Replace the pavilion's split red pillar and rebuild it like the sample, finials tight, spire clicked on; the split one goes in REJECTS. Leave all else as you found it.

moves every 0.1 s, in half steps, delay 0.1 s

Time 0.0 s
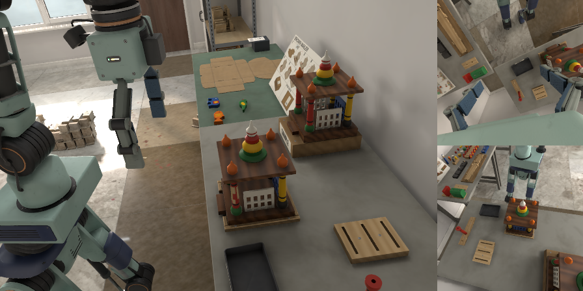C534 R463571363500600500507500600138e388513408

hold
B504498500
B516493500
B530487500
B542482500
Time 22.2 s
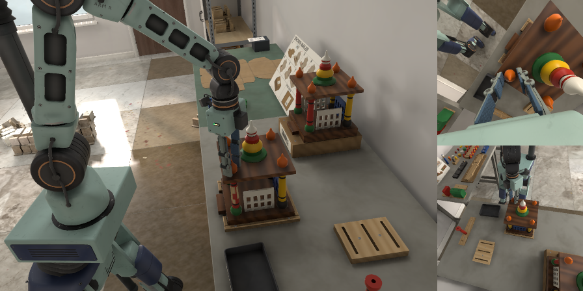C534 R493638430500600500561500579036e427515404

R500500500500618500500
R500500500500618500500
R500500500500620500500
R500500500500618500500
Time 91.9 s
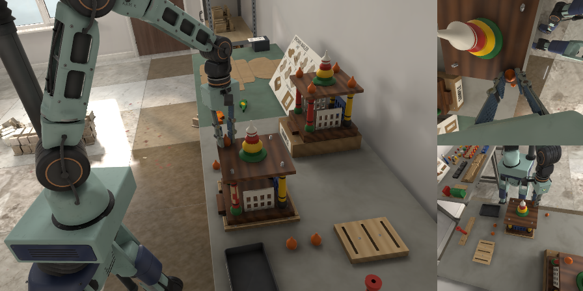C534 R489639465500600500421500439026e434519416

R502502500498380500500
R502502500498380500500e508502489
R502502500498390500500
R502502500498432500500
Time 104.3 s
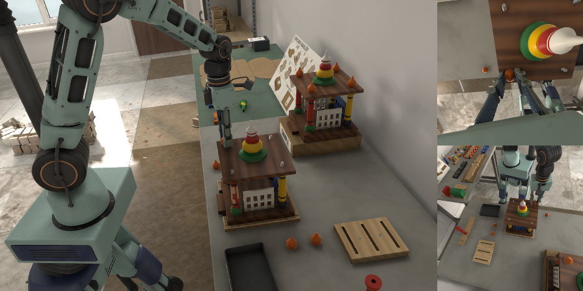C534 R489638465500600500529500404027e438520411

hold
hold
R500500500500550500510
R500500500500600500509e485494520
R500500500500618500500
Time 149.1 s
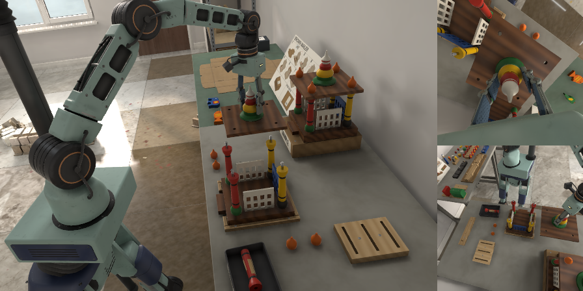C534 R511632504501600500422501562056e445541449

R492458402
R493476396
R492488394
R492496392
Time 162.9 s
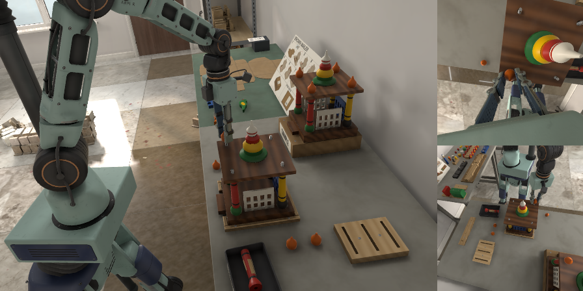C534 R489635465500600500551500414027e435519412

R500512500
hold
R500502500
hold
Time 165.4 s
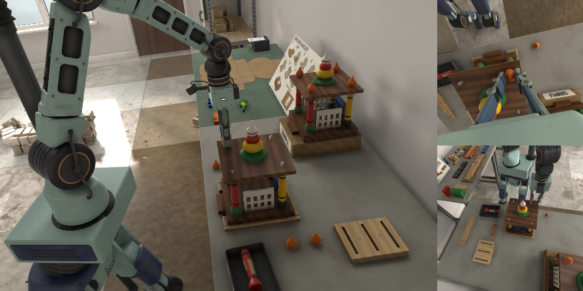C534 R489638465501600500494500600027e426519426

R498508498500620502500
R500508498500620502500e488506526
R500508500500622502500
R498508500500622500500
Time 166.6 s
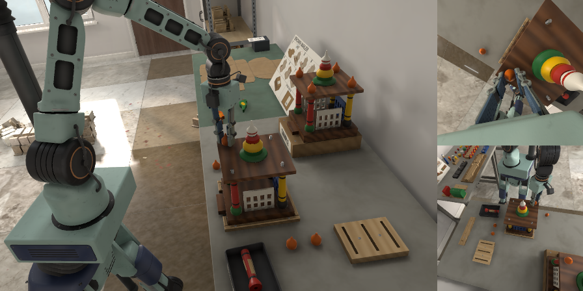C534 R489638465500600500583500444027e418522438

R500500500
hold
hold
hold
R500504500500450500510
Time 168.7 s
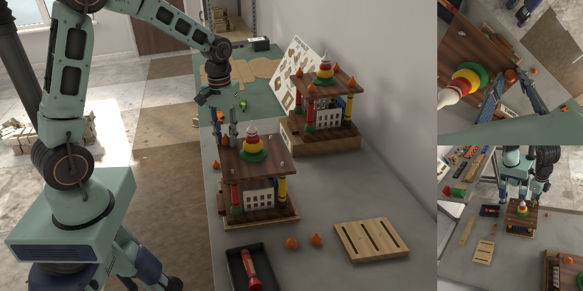C534 R489639465500600500406500534036e429519422

R500500500498382500500
R500500500498382498500
R500500500500380498500
R500500500500382500500e506500489
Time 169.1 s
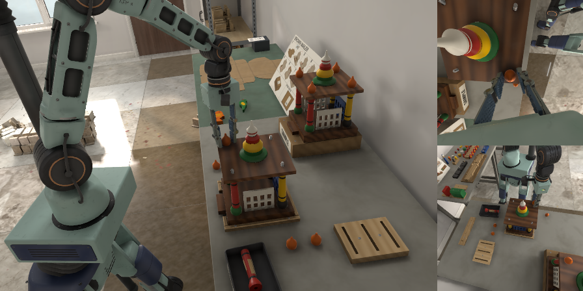C534 R489639465500600500415500447036e432519419

R500500500500382500500
R498500500500380500500
R500500498498380500500
R500500500498382500500
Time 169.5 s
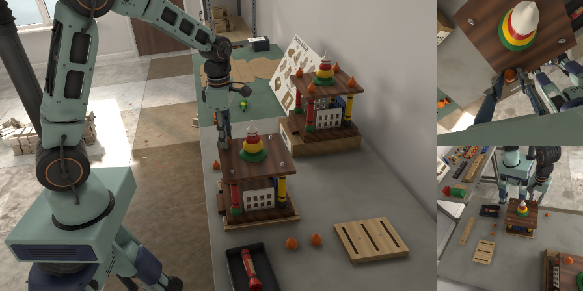C534 R488638465500600500489500401036e434519416

R500500502500390500487
R500500500500434500500
R500500500500492500500
R500500500500552500500
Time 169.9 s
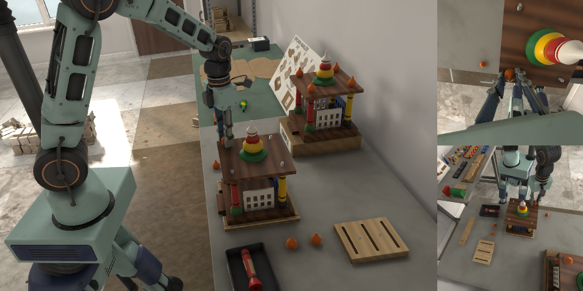C534 R489638465500600500548500413028e436519413

R500500500502596500500
R500500500502616500494e485498518
R500500500500620500500
R500500500500620500500
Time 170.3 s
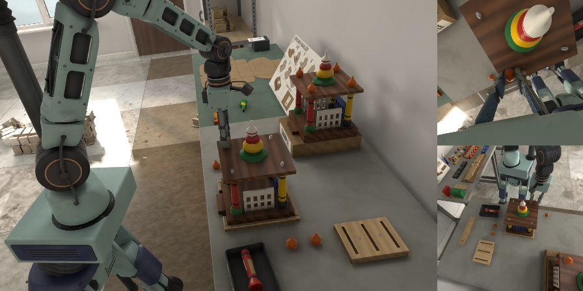C534 R489638465500600500480500402027e434519415

R500500498500618500500
R500500498500618500500
R500500498502618500500
R500500498502616500500
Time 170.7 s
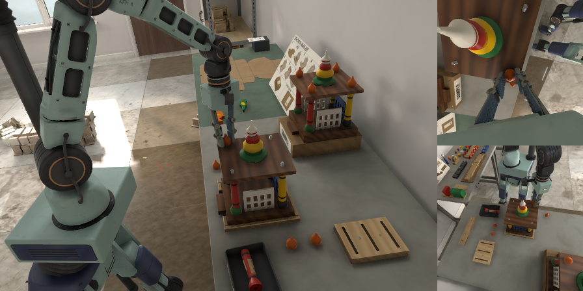C534 R489639465500600500411500455027e432519419

R500500498500618500500
R500500498500618502500e487500520
R500500498500618502500
R498500498500620500500
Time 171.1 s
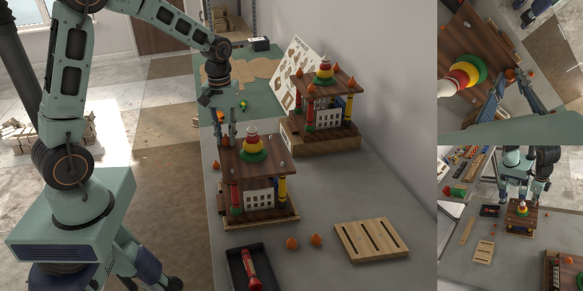C534 R489639465500600501408500540027e429519422

R498500498500620500500
R498500498500620502500
R498500498500618502500
R498500498500618502500
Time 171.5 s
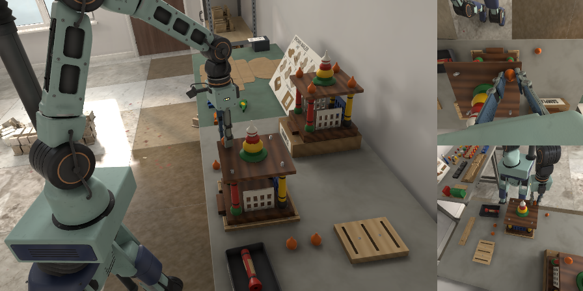C534 R489639465501600500474500597027e427519425

R498500498502618502500
R498500498502618500500e485504518
R498500500500620500500
R498500500500618500500
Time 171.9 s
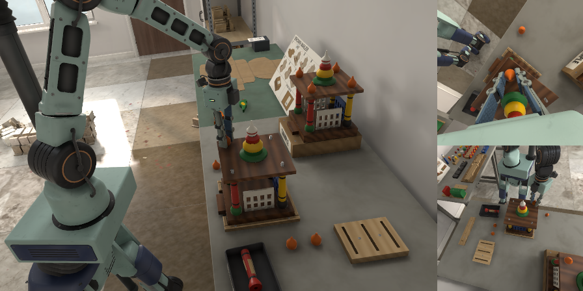C534 R489639465500600500559500580027e425520429

R498500500500618502500
R498500500502618502500
R498500500500618500500
R498500500500618500500e482508531
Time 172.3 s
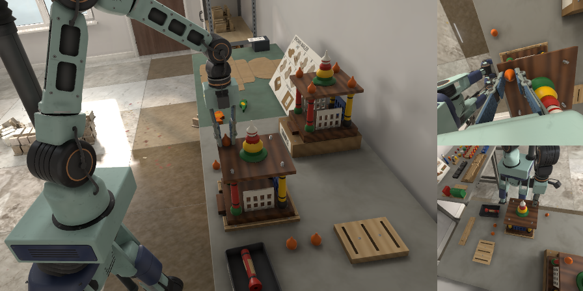C534 R489639465500600501600500504027e422521432

R500500500500610502500
R500500500500568500500
R500500500500524500500
R500500500500504500500
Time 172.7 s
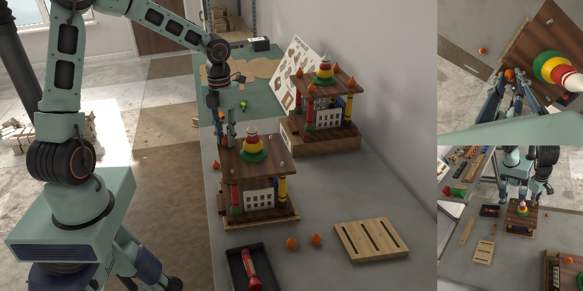C534 R489639465500600500583500444027e419522438

hold
hold
R500500500500450500510
R500500500500400500509
R500500500500382500500
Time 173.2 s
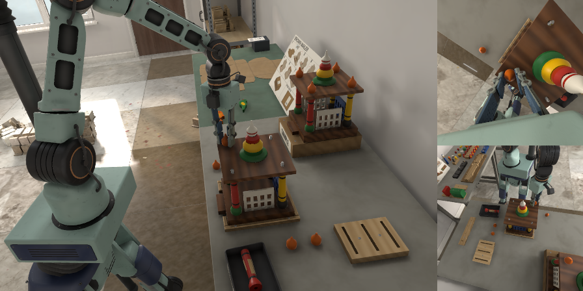C534 R489639465500600500590500456028e419522437

R500500500500380498500
R500500500500380498500
R500500500500382500500
R500498502500380500500
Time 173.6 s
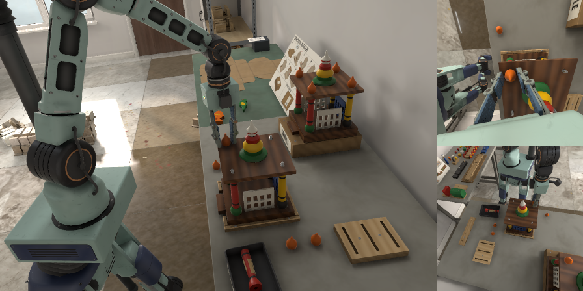C534 R489639464500600500591499542036e423520431

R500498500500382500500
R500500500498382498500
R500502500500380498500
R500500500500380500500e508500489
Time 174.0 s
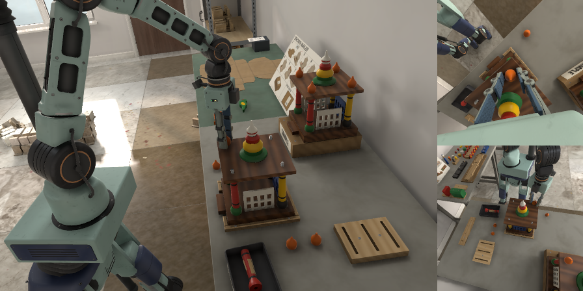C534 R489639465501600500523500597036e426519427

R500498500498382500500
R500500500498380500500
R500500500500382500500
R500500500500382500500
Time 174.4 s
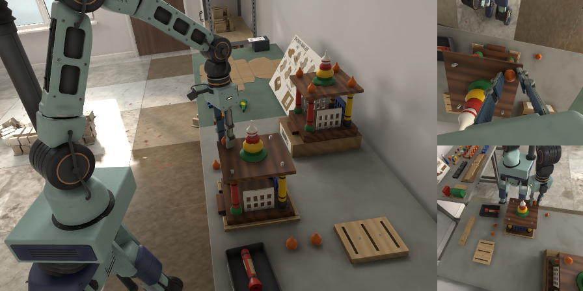C534 R489639465500600500438500579036e428519424

R500500500500382500500
R500500500498380500500
R500500500500380500500
R500502500500382500500
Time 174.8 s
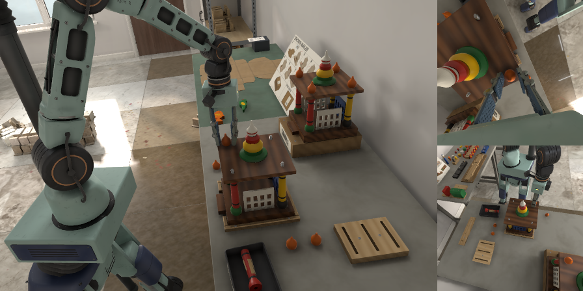C534 R489639465500600500400500500036e430519421

R500500498500382498500
R500500500500382498500e505500491
R500500500498380500500
R500500500498382500500
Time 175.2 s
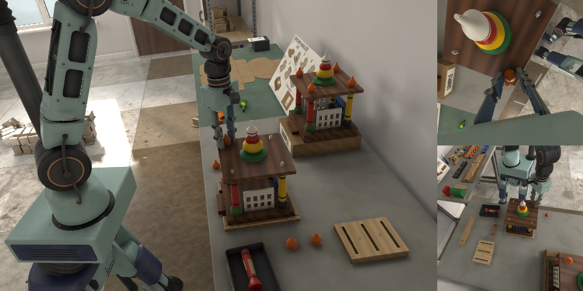C534 R489639465501600500438501422036e432519418

R500500500500382500500
R498500500500382500500
R500500500500392500487
R500500500500436500500
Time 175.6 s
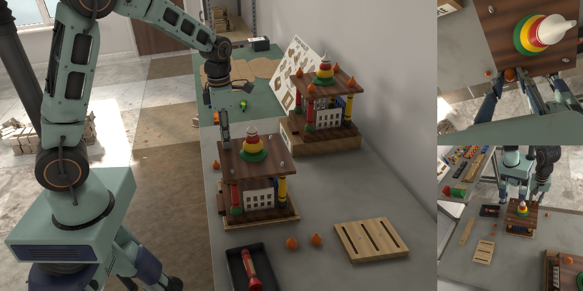C534 R488639465500600500522500402036e435519414

R500500500500490500500
R500502500500550500500
R500502500500596500500
R500502500500616500494
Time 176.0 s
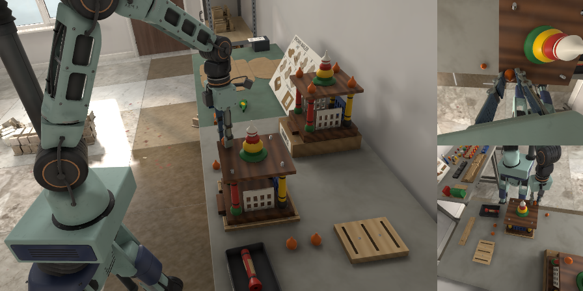C534 R489639465500600500534500406027e436519414

R500502500502620500500
R500500498502620500500e485498518
R500500498500618500500
R500500498500620500500
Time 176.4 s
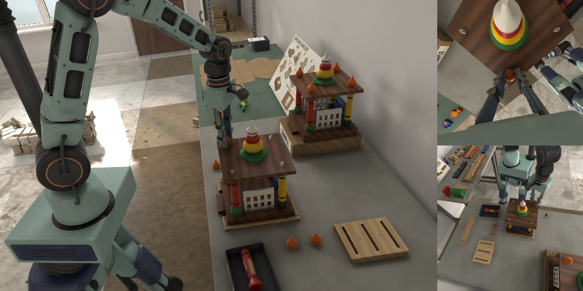C534 R489639465500600500449500414027e433519417

R500500498500618500500
R500500498502618500500
R500500498502620500500
R500500498500618500500
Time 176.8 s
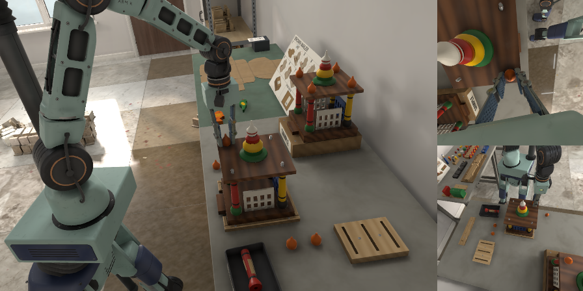C534 R489639465500600500401500486027e431519420

R500500498500618502500
R500500498500618502500e487502520
R498500498500618502500
R498500498500618502500
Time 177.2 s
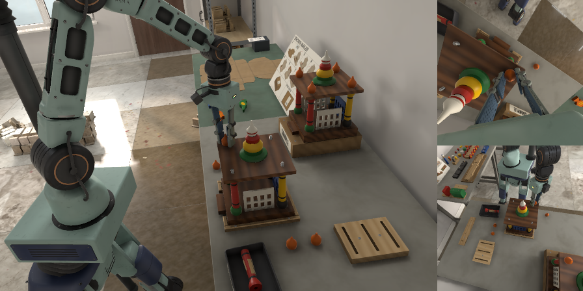C534 R489639465500600500427500568027e428519423

R498500498500618502500
R498500498500618500500
R498500498502618500500
R498500498502618502500
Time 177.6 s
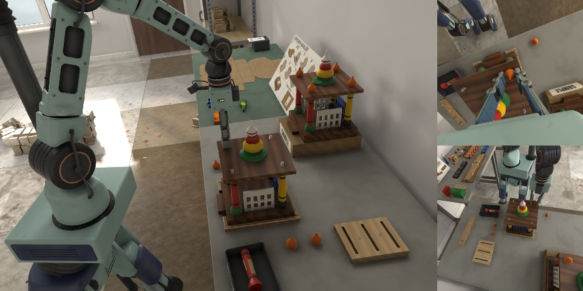C534 R489639465500600500508500600027e426519427

R498500500502618502500e487504522
R498500500500618500500
R498500500500618500500
R498500500500618502500
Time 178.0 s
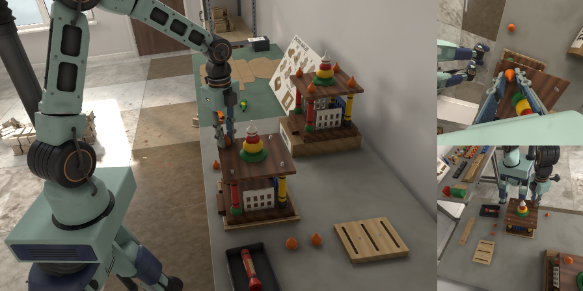C534 R489639465500600500582500557027e423520431

R498500500500618502500
R498500500500618502500
R500500500500610502500e482510529
R500500500500568500500
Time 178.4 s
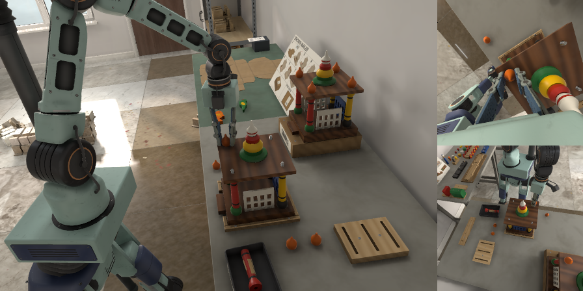C534 R489639465500600500596500471027e420521435

hold
R500500500500504500500
hold
R500500500500490500510
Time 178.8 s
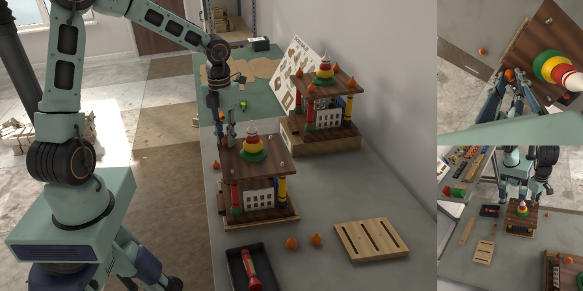C534 R489639465500600501582500443027e418522438

R500500500498448500509
R500500500498406500500
R500500500500386500500
R500500500500382500500
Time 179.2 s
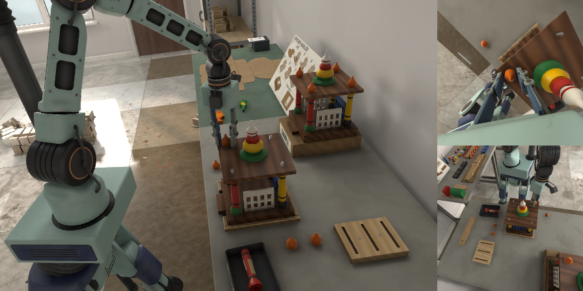C534 R489639465500600500597500477036e420522436

R500500500500382500500
R500500500500382500500
R500500500500380500500
R500500500500380500500
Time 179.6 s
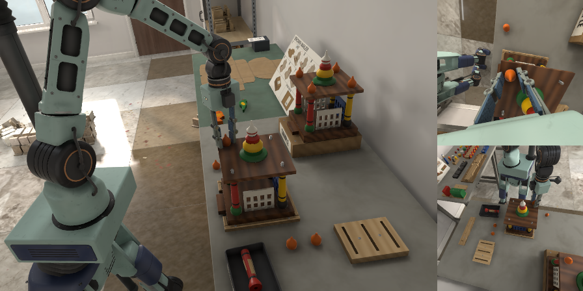C534 R489639465500600500579500562036e424520431

R500500500500380500500
R500500500500380500500
R500500500500382500500
R500500500500384500500
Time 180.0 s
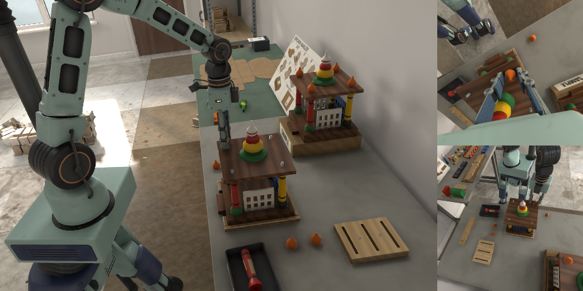C534 R489639465500600500500500600036e427519426

R500500500500380500500e506498489
R500500500500380500500
R500500500500380500500
R500500500500382498500
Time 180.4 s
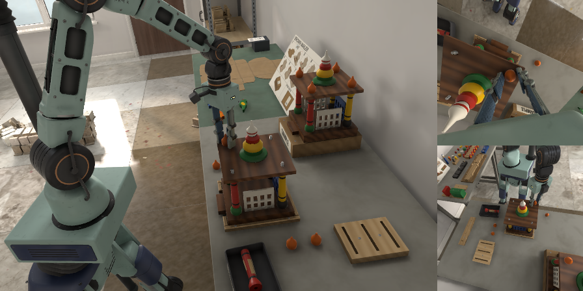C534 R489639465500600500422500562036e429519423

R500500500500382498500
R500500500498382500500
R500500500498382500500
R500500500500382500500
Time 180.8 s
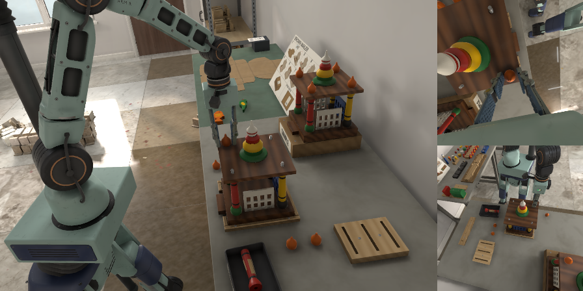C534 R489639465500600500402500478036e431519420

R500500500500382500500
R500500500500382500500
R500500500500382500500e507500491
R500500500500382500500
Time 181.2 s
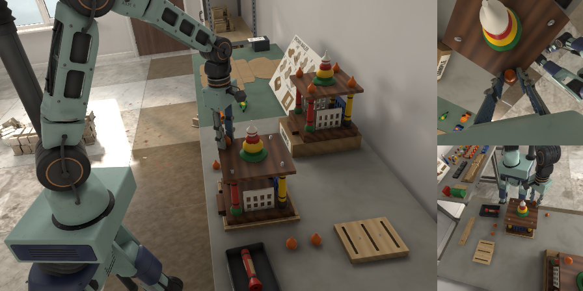C534 R489639465500600500457500410036e434519416

R498500500498382498500
R500500498498390498487
R500500500500434500500
R502500500500490502500
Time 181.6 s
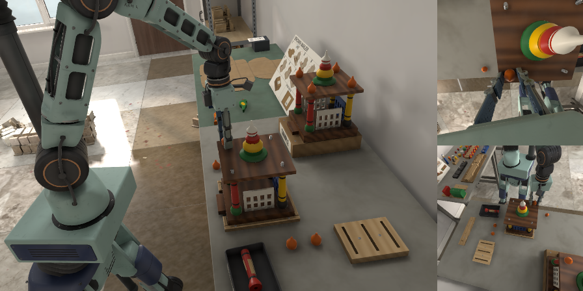C534 R488639465501600500540499408036e436519414

R500500500500552500500
R500502500502596500500
R500500500502616500500
R502500500500618500493
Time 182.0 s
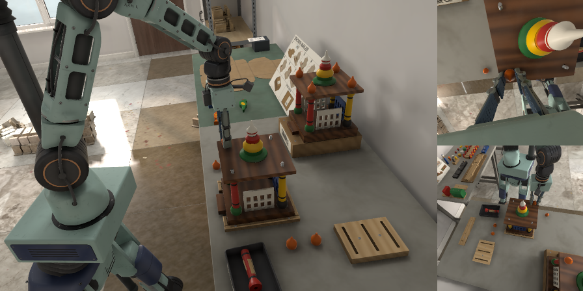C534 R488639465500600500514500401027e435519415

R502500500500618500504
R502500498500618500500
R500500498500618500500e485500518
R500500498500618500500
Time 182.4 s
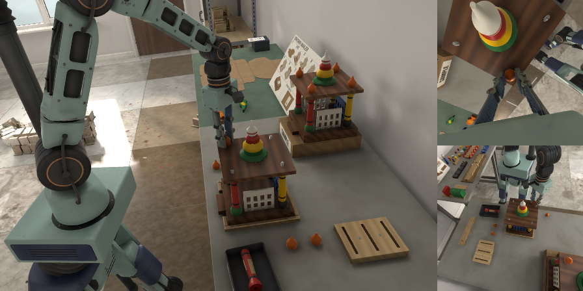C534 R489639465500600500431500428027e433519418

R500500498502618500500
R499500496502618500500
R499500496500618500500
R499500496500618500500
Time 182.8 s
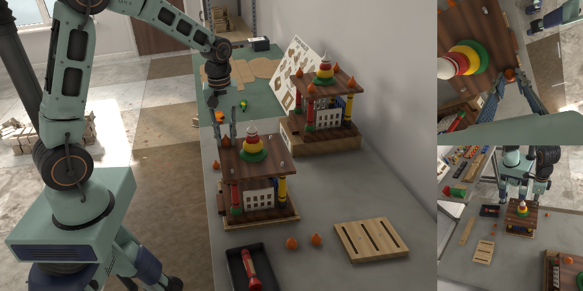C534 R489639465500600501400500508027e430519421

R498500498500618502500
R498500498500618502500e487502520
R498500498500620502500
R498500498500618502500
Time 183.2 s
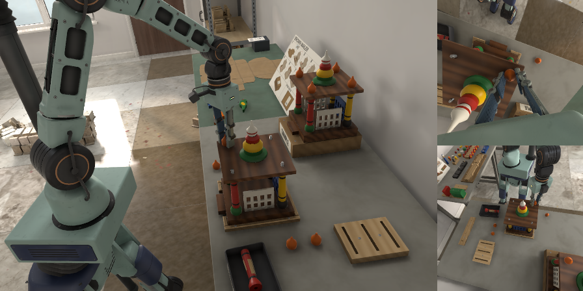C534 R489639465501600500444500583027e428519424

R498500498500616502500
R498500498502618502500
R498500498502618502500
R498500498502618500500
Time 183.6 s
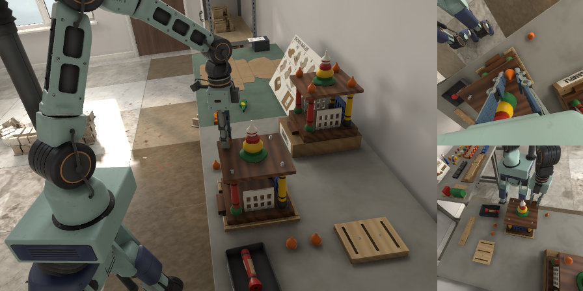C534 R489639465500600500529500596027e426520428

R498500500500618500500e483504523
R498500500500620500500
R498500500500620500500
R498502500500618502500
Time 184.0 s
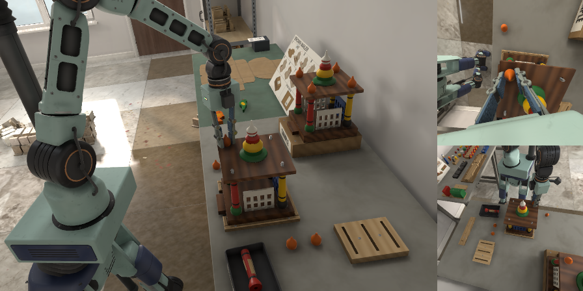C534 R489639465500600500593500537027e423521432

R498502500502620502500
R500502498500612500500e482508529
R500500500500570500500
R500500500498526500500
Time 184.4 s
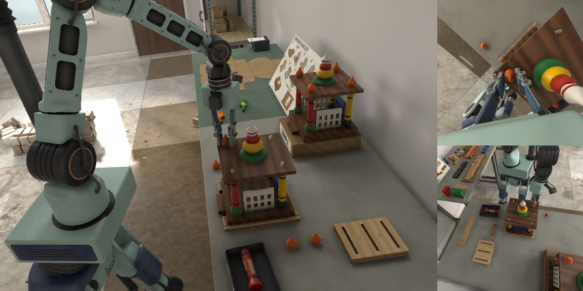C534 R489639465500600501588500453027e419522437

hold
hold
R500500500500500500510
R500500500500500500509
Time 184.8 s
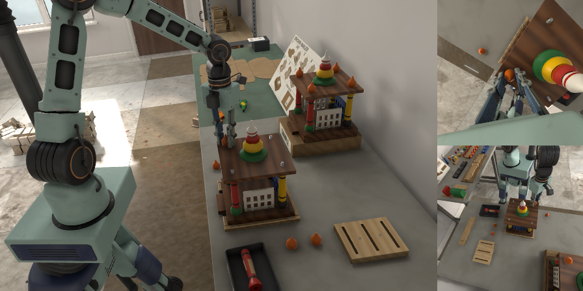C534 R489639465500600500583500444027e419522438

hold
hold
R500498500
R500486500
